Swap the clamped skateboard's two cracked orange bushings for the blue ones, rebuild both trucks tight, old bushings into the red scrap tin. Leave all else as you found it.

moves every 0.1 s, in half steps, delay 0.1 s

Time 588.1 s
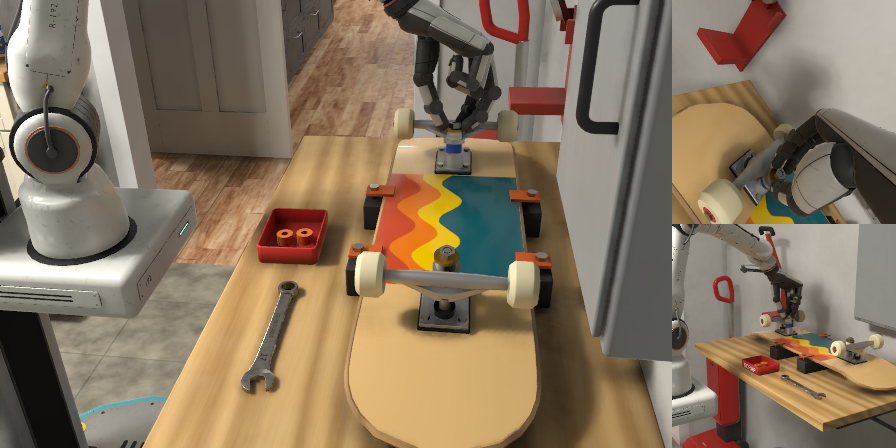C530 R544610518502598480598502519015t520548675i533583677m509587678r486561579l468560572e415515499

R498496496504458509500
R498496496504458509500
R499496498506454508500
R501494497506452508500
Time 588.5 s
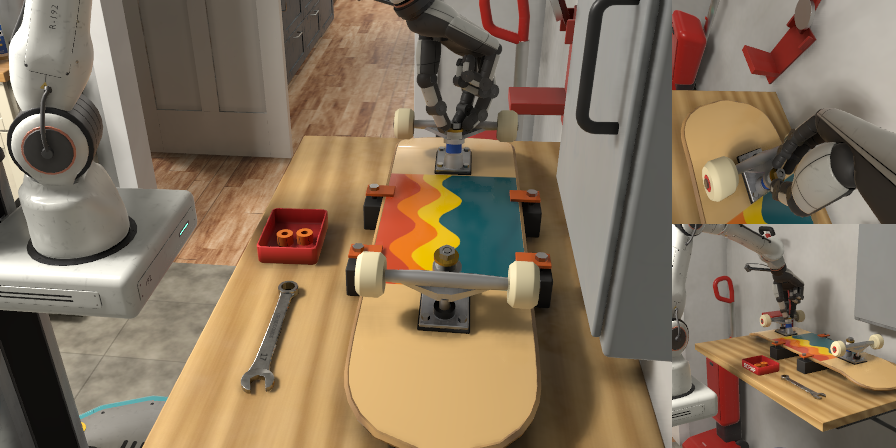C530 R544610518501598481587509549015t520548675i533583677m509587678r486561579l468560572e418516497

R501494497506452508500
R501494497505466507500i500498500
R499496498503484503500
Ri501500500
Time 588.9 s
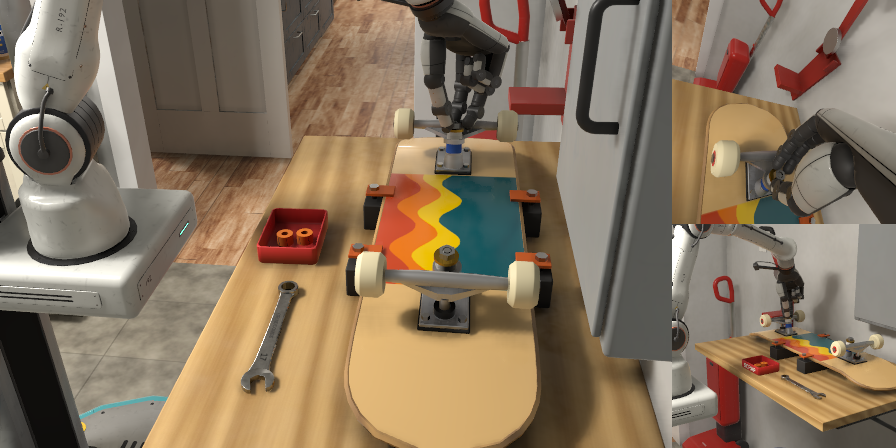C530 R544610517501599483571511569015t520548675i533582677m509587678r486561579l468560572e423517496

hold
Rt501497501i501503501m500498499r500497507l501497506
R499498498500502500500t501501501i500500501m500494499r500496514l502496513
R499498498499504498500i500499501
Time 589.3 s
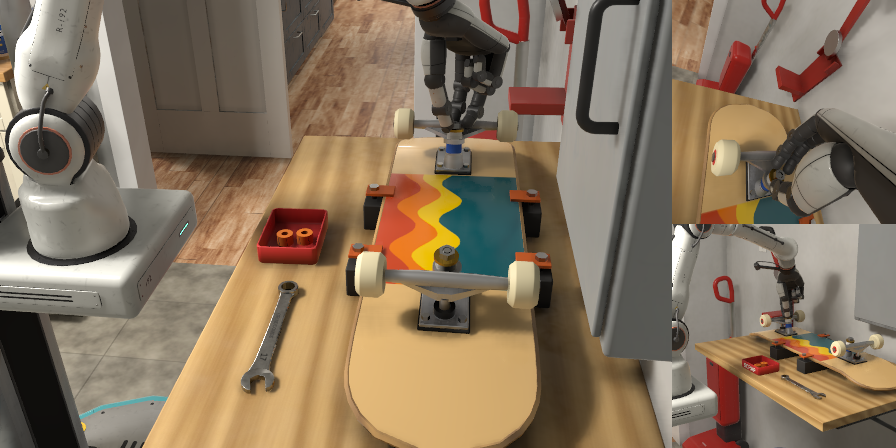C530 R544610517501599484571511569016t521547676i534583677m509586678r486559584l469557576e423517496

R497498499499506498500t500504500i500497500m500495500
R496496500501508497500t500501500i500501500m500499500
R496498500501514497500t501514496i498495498m500494497r500500498l500500498
R497500499500522496500t503526491i497489496m499488494r500500496l501500496
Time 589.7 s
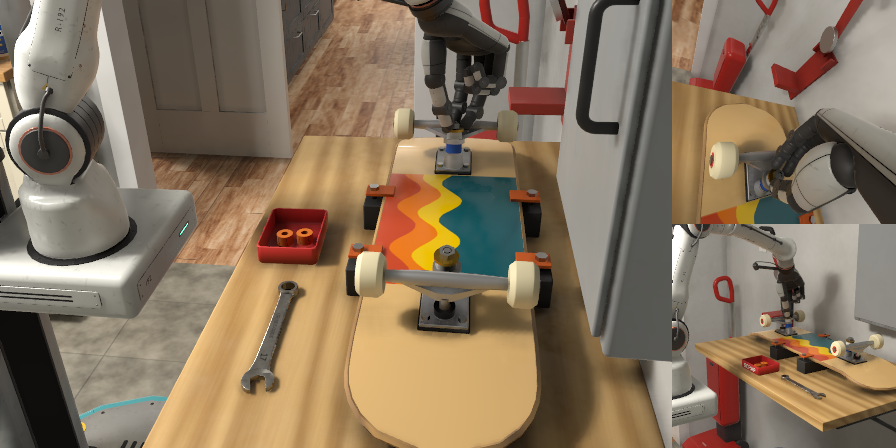C530 R544610517501599484577510564010t521550676i534582677m509583678r486557593l470556584e422517496

R497500499498530494500t504530488i497486495m499485492r500500496l501501496
R495500498497538493500i498488495r500500496l501501496
R497502499496542491500i498487495m499484492r500500496l501501496
R497502499496542491500m499483492r500501496
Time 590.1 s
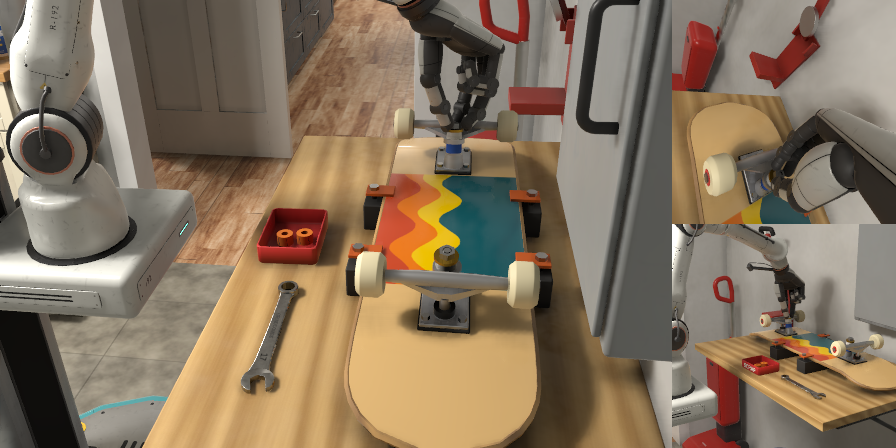C530 R544610517502598482591506541007t520553675i534580677m509583678r486557587l470557579e417515497

R497500499497542493500t504527490i497488496r500501496l500501497
R497500499499540492500i497489496r500501496l500501497
R497502499497542493500t505525490m500484492r500501496l500501497
R497502499496544491500t505524491i498490496m500485493l500501497
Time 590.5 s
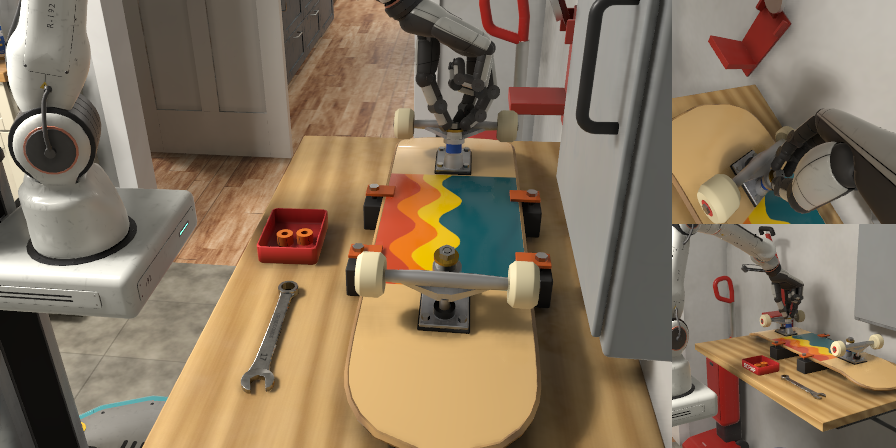C530 R544610518502598481599500515007t520553675i534580677m508583678r486558583l470558575e414515499

R497502499496548491500t504523492r499502498
R497502499496552491500t504522492l500501499
R499502498498560490500i497491497m499485493r499502499l500501499
R499502498497568488500t504521492r500502499
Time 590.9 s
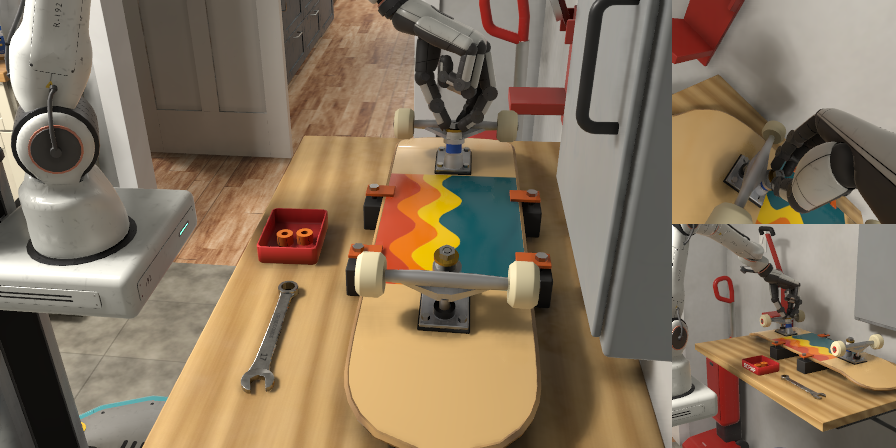C530 R544610518503598479597492478007t520552675i534579677m509583678r486560580l469559573e415515502

R499500498496574486500m499486493
R499502498494578487500
R499500498494580487500
R499500498496580486500
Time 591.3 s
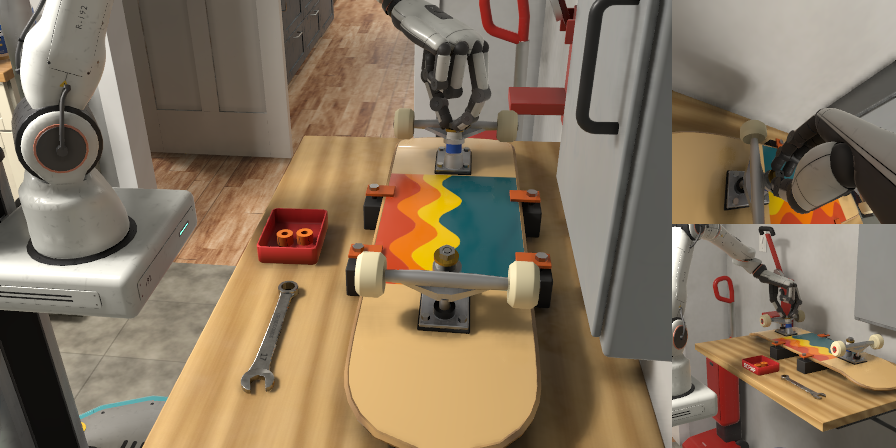C530 R544610518502597476571482431008t521552676i533580677m509583678r486561580l469560572e425519509

R498500496496580486500
R499500498496578486500
R499502498498564490500t504524492
R497502497500534496500
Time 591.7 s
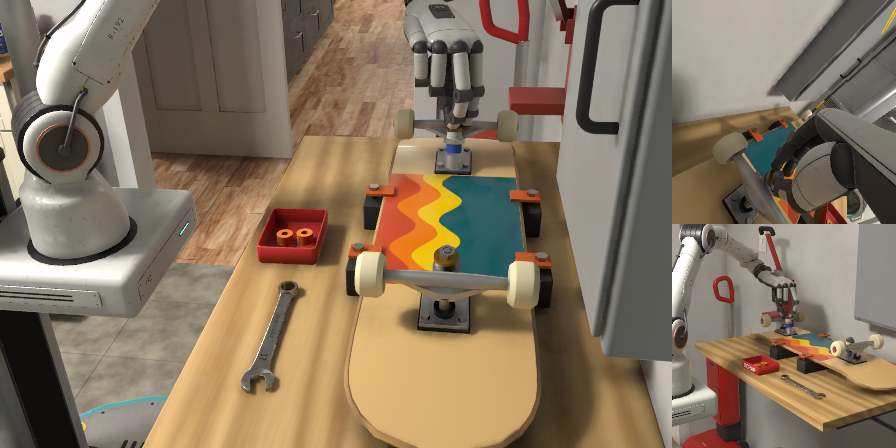C530 R545610518499596473515474405008t520551676i533579677m509582678r486561580l469560572e445534521

hold
hold
R497500497502496504500t504519494i499494498m499489495
R497500497502492504500t501507498i499498499m500496498
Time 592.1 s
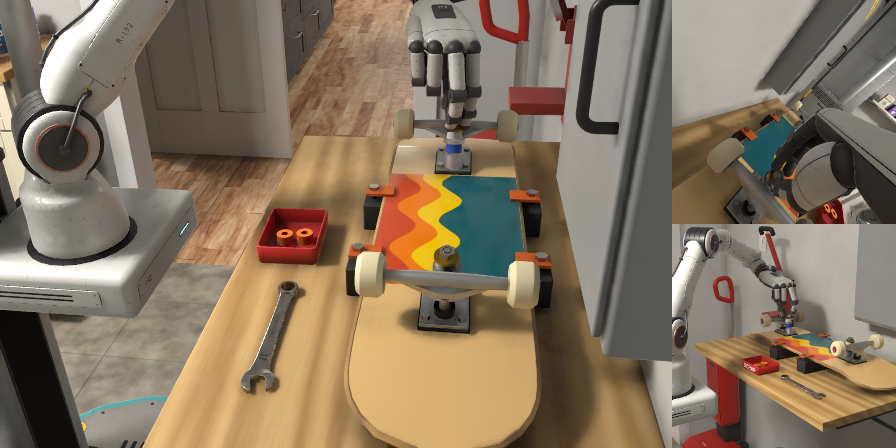C530 R545610518498596473512474404008t521551676i533579677m509582678r486561580l469560572e446535521

R497498497502488504500t500499500i500501500m500501500
R497498497502480506500t500499500i500501500m500502500
R494500496502456510500t500499500i500502500m500503500
R494498496504434514500t500499500i500502500m500503500
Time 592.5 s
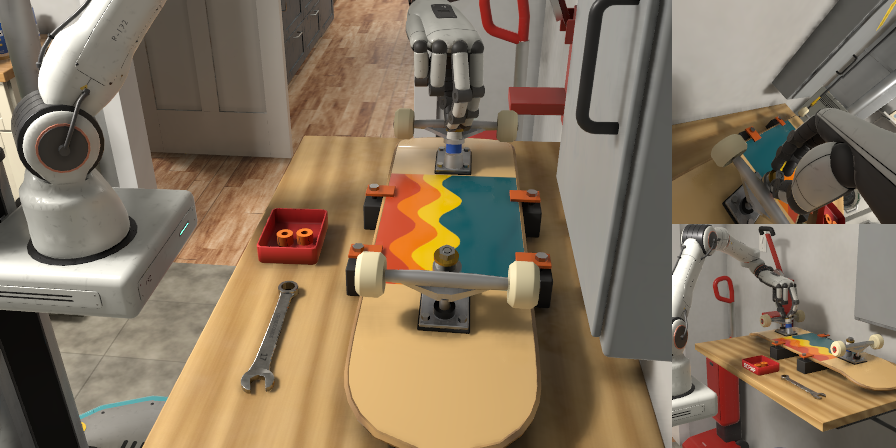C530 R545610518498596473531475408013t521548676i533581677m509584678r486561580l469560572e441530519

R491498495505424517500t500498499i500503500m500503500
R494498496505420517500t499499499
R494498496505418515500
R494496496505418515500
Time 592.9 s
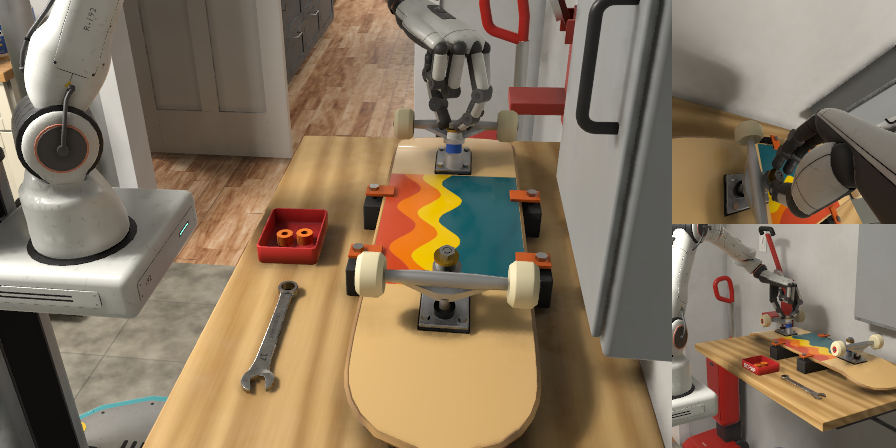C530 R545610518500597475579484440018t520546676i533584677m509587678r486561580l469560572e425519509

R495496498506424515500
R495498498506430515500
R497498497506438513500t500501500
R498496494506448508500
